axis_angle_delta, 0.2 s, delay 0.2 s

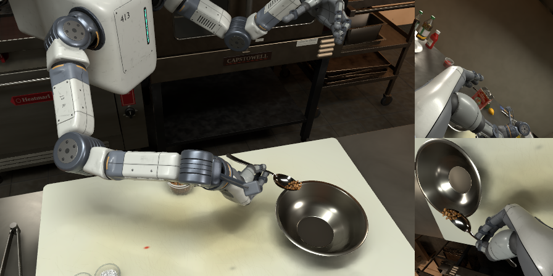R 543 -153 144, 17 97 -17, 19 -20 -96, 0, tips 15 40 124, 23 52 125, 6 52 125, -11 43 56, -22 42 51. L 530 82 392, -10 -99 -13, -99 12 -11, 96, tips 15 12 123, 21 -106 124, 4 -106 125, -13 -107 122, -28 -104 102. Camera 718 -714 785, -35 64 -69, 87 50 1

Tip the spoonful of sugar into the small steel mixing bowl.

right position: 6.0 0.7 -0.3; rotation: -0.24 0.38 -0.89 1.2; thumb: 0.1 1.8 -0.7; index: -0.1 -0.8 -0.3; middle: 0.0 -0.7 -0.4; ring: 0.0 0.0 0.0; little: 0.1 0.0 0.1
left position: 0.0 0.0 0.0; rotation: -0.54 0.04 -0.84 0.1
